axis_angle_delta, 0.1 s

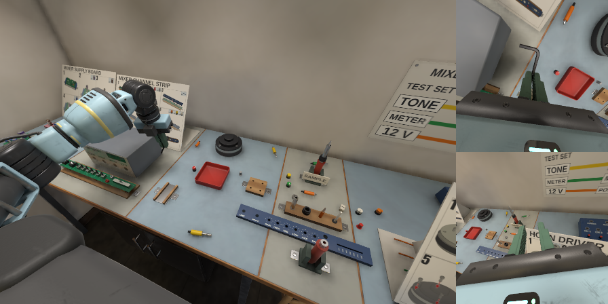R 499 -345 333, 84 33 -42, 37 -93 2, 25. L 573 459 126, 15 -3 -99, 29 -95 7, 4. Base. Head 22 40. Camera 167 32 534, 71 29 -64, 37 -93 0

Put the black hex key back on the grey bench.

right position: 0.0 0.0 0.0
left position: 0.7 1.1 -3.4; rotation: -0.04 0.88 0.48 6.6; gripper: 0.0
base: 0.0 0.0 0.0
head: -0.1 0.0
